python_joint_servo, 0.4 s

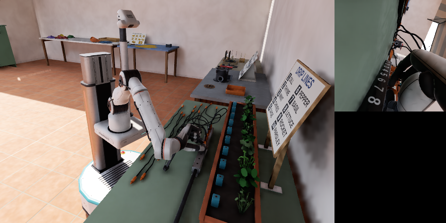R joints 18 42 81 27 122 115, 698 77 846, 57 76 -31, -78 62 6, 0, tips 23 52 155, 27 80 157, 9 64 89, -14 61 79, -31 59 72. Torso joints 306. Base. Camera 1108 -687 1420, -60 68 -43, 74 67 3
arm.servo_j([0.314, 0.728, 1.417, 0.473, 2.130, 2.015])
arm.gripper.move(0.000)
arm.move_thumb(0.023, 0.052, 0.155)
arm.move_index(0.027, 0.080, 0.157)
arm.move_middle(0.009, 0.064, 0.089)
arm.move_ring(-0.014, 0.061, 0.079)
arm.move_little(-0.031, 0.059, 0.072)
torso.move(0.306)
base.move(0.000, 0.000, 0.000)

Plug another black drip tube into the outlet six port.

arm.servo_j([0.313, 0.729, 1.415, 0.475, 2.130, 2.016])
arm.gripper.move(0.006)
arm.move_thumb(0.024, 0.047, 0.155)
arm.move_index(0.026, 0.087, 0.157)
arm.move_middle(0.009, 0.063, 0.097)
arm.move_ring(-0.014, 0.059, 0.084)
arm.move_little(-0.031, 0.057, 0.077)
